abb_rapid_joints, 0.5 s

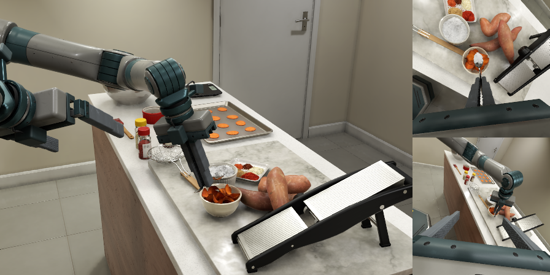R joints 67 30 -40 88 -79 83 -58, 677 -57 1234, 2 82 -58, 94 18 30, 128. L joints 76 21 -66 70 53 -95 -50, 811 187 1054, 29 14 -95, 96 -5 29, 6. Torso joints 816. Camera 1184 -676 1558, -36 85 -39, 92 40 0
T_ROB_R: MoveAbsJ [67.2,29.7,-40.1,88.5,-78.9,82.5,-58.5], vmax, fine, tool0;
T_ROB_R: g_MoveTo 128.0;
T_ROB_L: MoveAbsJ [75.6,20.7,-66.5,70.5,52.6,-95.1,-49.7], vmax, fine, tool0;
T_ROB_L: g_MoveTo 6.1;
Set_torso [816.3];

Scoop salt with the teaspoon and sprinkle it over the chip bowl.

T_ROB_R: MoveAbsJ [67.2,29.7,-40.1,88.4,-78.9,82.5,-58.5], vmax, fine, tool0;
T_ROB_L: MoveAbsJ [71.1,24.9,-59.9,78.2,50.7,-84.6,-40.9], vmax, fine, tool0;
T_ROB_L: g_MoveTo 0.0;
